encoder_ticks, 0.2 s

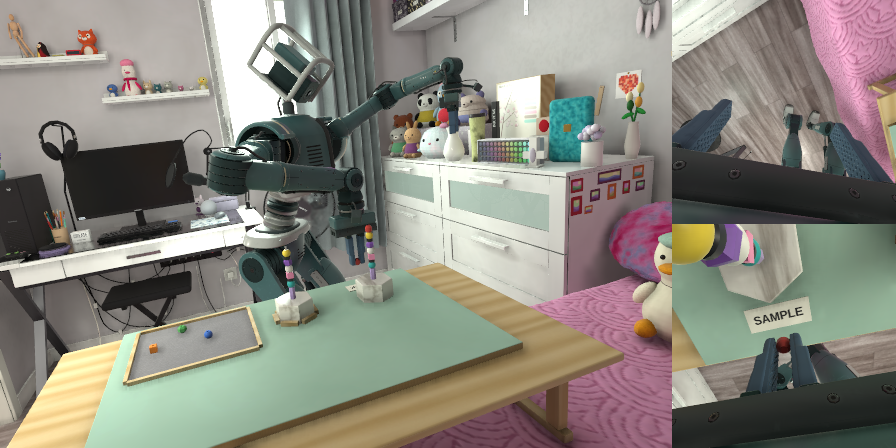R joints 82 76 -101 133 -104 78 -71, 311 -285 854, 0 0 -100, -77 -64 0, 15. L joints 126 42 -113 74 -65 100 -151, 517 294 1135, 0 0 -100, 0 -100 0, 110. Torso joints 369. Base. Camera 649 -1224 1197, -37 90 -24, 93 35 -11
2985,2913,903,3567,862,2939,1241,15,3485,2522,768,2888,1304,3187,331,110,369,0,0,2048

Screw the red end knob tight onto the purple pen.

3012,3040,930,3614,910,2972,1153,0,3485,2522,768,2889,1304,3186,332,110,369,0,0,2048
